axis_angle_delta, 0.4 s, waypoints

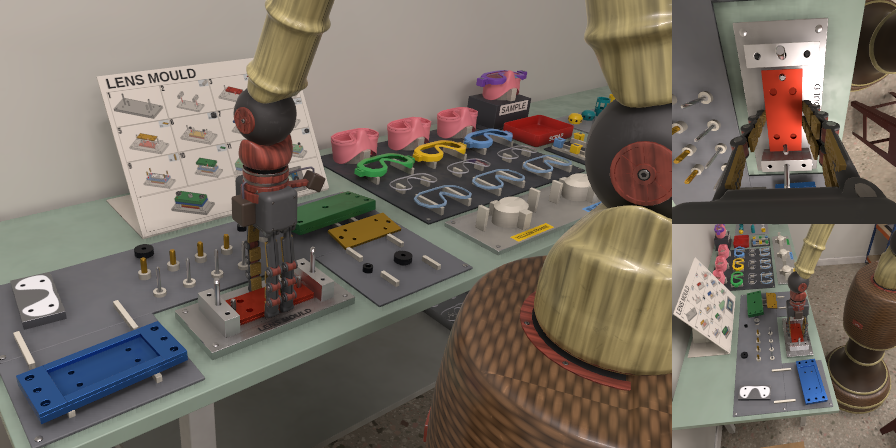R 494 -128 32, 0 0 -100, -86 52 0, 57. Base. Camera 108 604 573, 32 -83 -46, -93 -38 4

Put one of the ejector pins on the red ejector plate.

position: 0.0 0.0 -0.1; rotation: 0.46 0.87 -0.15 0.1; gripper: 6.8
base: 0.0 0.0 0.0
